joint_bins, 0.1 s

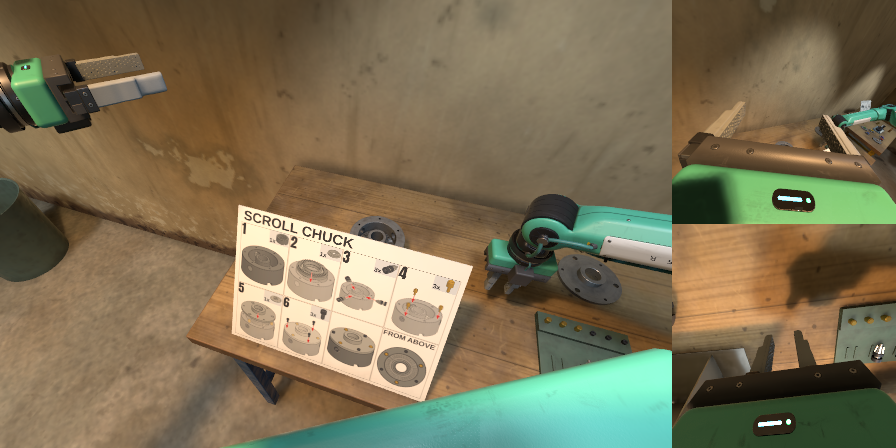R joints 52 84 -78 125 -109 71 69, 390 -421 92, 0 0 -100, -44 -90 0, 30. L joints 52 54 -30 119 -77 39 -9, 576 149 508, 43 -90 -7, -89 -44 14, 110. Torso joints 723. Base. Camera 130 -16 690, 63 -12 -76, -19 -98 0

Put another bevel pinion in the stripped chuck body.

123 141 125 132 128 118 122 77 128 128 128 128 128 128 128 255 128 128 128 128
